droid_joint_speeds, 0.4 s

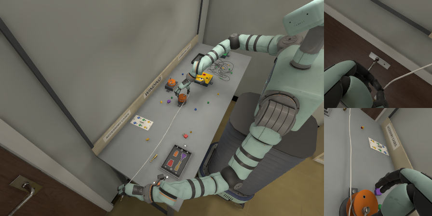R joints 71 36 -80 91 70 -49 41, 494 3 81, -1 -1 -100, 63 78 -1, 60, tips 13 3 105, 18 75 105, 3 76 105. L joints 5 26 50 89 54 -43 -23, 414 687 148, 51 39 -77, -72 -29 -63, 0, tips 14 -31 91, 16 -45 92, 5 -37 57. Torso joints 297. Base. Camera 164 737 906, 36 -52 -77, -85 -53 -3

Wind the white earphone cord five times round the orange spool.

[-0.20, -0.42, 0.24, 0.08, -0.44, -1.78, 2.69, 0.26, 0.000, 0.000, 0.000, 0.000, 0.000, 0.000, 0.000, 0.000, 0.000, 0.00, 0.00, 0.00, 0.00, 0.00, 0.00, 0.00, 1.00, 0.000, 0.000, 0.000, 0.000, 0.000, 0.000, 0.000, 0.000, 0.000, 0.000, 0.000, 0.000, 0.000]
